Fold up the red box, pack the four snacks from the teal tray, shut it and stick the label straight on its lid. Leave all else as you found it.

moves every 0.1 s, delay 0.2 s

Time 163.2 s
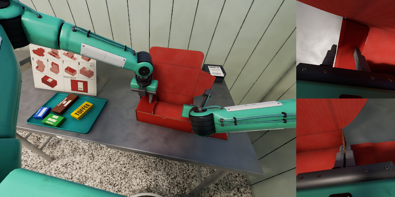C544 R554617356521554581597501475002e628557296 L495616364498599515597506477036e416521338 E512544

L492505502502499509484e509507505
L494504501501499504490
L493504501500499503490
L493504501500500502490
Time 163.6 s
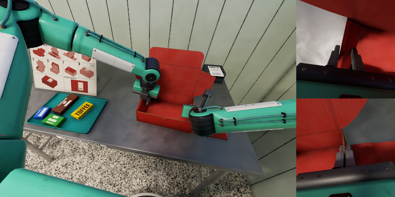C544 R554617356521554581597501475002e628557297 L493617365486597518596518478027e419522340 E512544

L494504501499500498500
L495504500498501494490
L498504500497501491490
R500504499504499498523 L500504499497501491491
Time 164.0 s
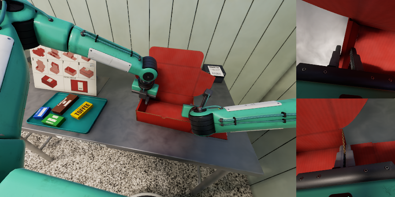C544 R554617356520554581597501475002e628557297 L493617365492598517597512478020e413524339 E512544

L500504499498501494492
L500504499499500499494
R500504498 L500504499500500501495
R500504497502500499500
